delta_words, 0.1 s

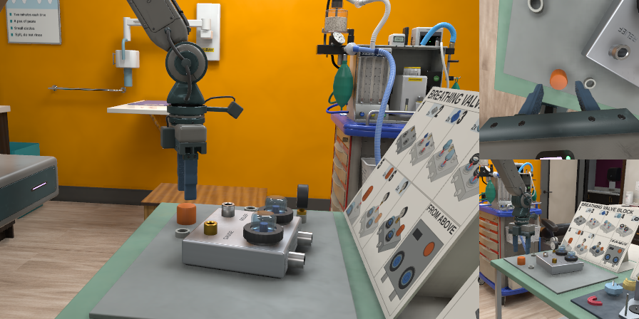R -91 218 805, 0 100 0, 30 0 -95, 54. Base. Camera 290, 1 20 98, 100 -3 0

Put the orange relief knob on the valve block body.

R down 3 ccw 6 B500500500
